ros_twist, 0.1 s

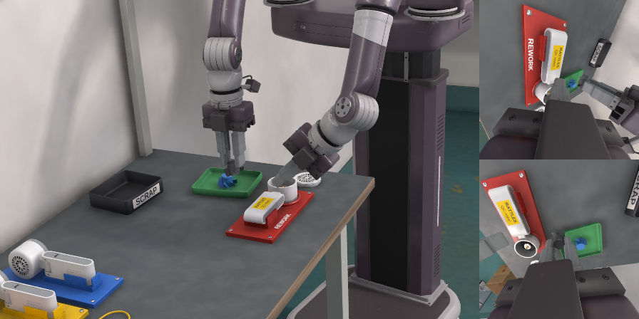R 513 -45 100, -1 1 -100, 17 -99 -1, 22. L 519 75 83, 13 -70 -71, 12 -70 71, 0. Base. Camera 1691 901 750, -72 -57 -40, -59 80 -7

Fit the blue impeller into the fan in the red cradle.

right_twist: {linear: {x: 0.098, y: -0.225, z: 0.003}, angular: {x: 0.04, y: -0.08, z: 0.01}}
right_gripper: {position: 0.000}
left_twist: {linear: {x: -0.066, y: -0.214, z: -0.010}, angular: {x: 0.93, y: 0.18, z: 0.03}}
left_gripper: {position: 0.040}
cmd_vel: {linear: {x: 0.000, y: 0.000}, angular: {z: 0.00}}
